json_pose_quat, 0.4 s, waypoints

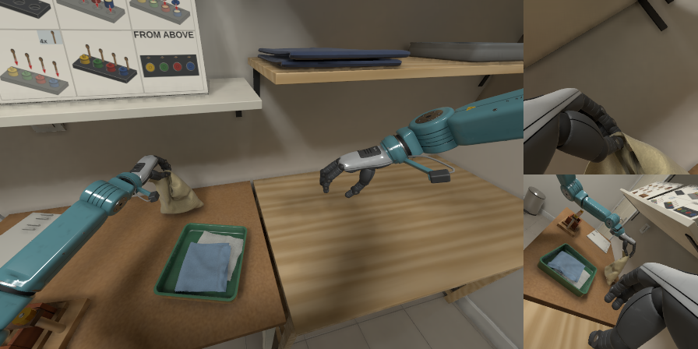R 447 -283 278, 8 19 -98, 37 91 20, 45, tips 15 17 124, 21 76 125, 4 76 125. L 719 212 212, 60 -25 -76, -77 8 -64, 0, tips 17 -44 123, 21 -57 124, 6 -51 126. Base. Head -12 38. Camera 162 -18 592, 77 -16 -62, -21 -98 0
{"right": {"position": [0.447, -0.283, 0.278], "rotation": [0.020, 0.194, 0.976, 0.099], "gripper": 0.045, "thumb": [0.015, 0.017, 0.124], "index": [0.021, 0.076, 0.125], "middle": [0.004, 0.076, 0.125]}, "left": {"position": [0.719, 0.212, 0.212], "rotation": [0.160, -0.603, 0.718, -0.309], "gripper": 0.000, "thumb": [0.017, -0.044, 0.123], "index": [0.021, -0.057, 0.124], "middle": [0.006, -0.051, 0.126]}, "base": [0.000, 0.000, 0.000], "head": [-0.209, 0.664]}

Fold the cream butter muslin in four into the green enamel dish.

{"right": {"index": [0.021, 0.077, 0.125], "middle": [0.004, 0.077, 0.125]}, "left": {"thumb": [0.018, -0.068, 0.111], "index": [0.020, -0.042, 0.118], "middle": [0.004, -0.064, 0.125]}, "head": [-0.212, 0.664]}
